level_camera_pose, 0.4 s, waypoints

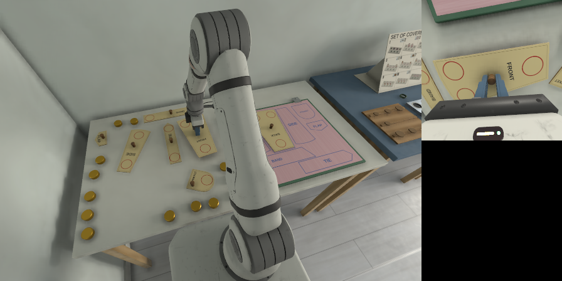R -63 670 587, 0 100 -1, 22 -1 -98, 17. Base. Camera 718, 0 78 62, 100 0 0
R484668397500600499522499402017 B500500500

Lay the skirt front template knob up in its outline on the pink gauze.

R487661397500600499539499408014
